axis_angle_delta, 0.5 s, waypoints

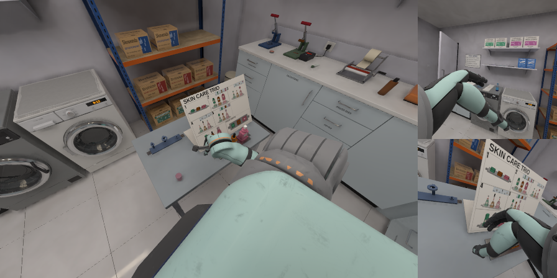R 296 -328 122, 23 16 -96, 58 -81 0, 44, tips 13 11 105, 20 67 105, 5 68 105. L 284 453 470, 65 -61 -46, -76 -51 -40, 81, tips 13 10 103, 18 -89 104, 3 -89 105. Base. Head -49 51. Camera 43 -56 657, 41 -47 -78, -75 -66 1

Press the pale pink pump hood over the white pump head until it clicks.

right position: 2.3 9.3 -2.6; rotation: 0.23 -0.17 0.96 34.1; gripper: 4.3; thumb: 0.0 0.0 0.0; index: 0.0 0.0 0.0; middle: 0.0 0.0 0.0
left position: 0.0 0.0 0.0
base: 0.0 0.0 0.0
head: 0.1 0.0
